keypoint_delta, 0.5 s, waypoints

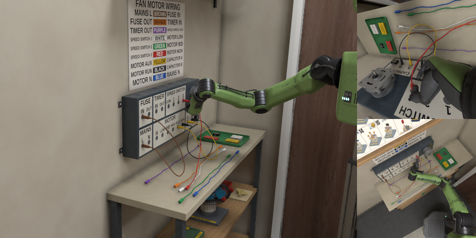R 59 369 1716, -42 -1 91, 4 100 3, 11, tips 18 28 106, 18 66 108, 7 44 73, -10 40 65. Base. Camera 647, 1 25 97, 100 -2 0

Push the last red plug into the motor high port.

R555503415529501512505506502t501500500i500500500m500500501r500500500 B500500501
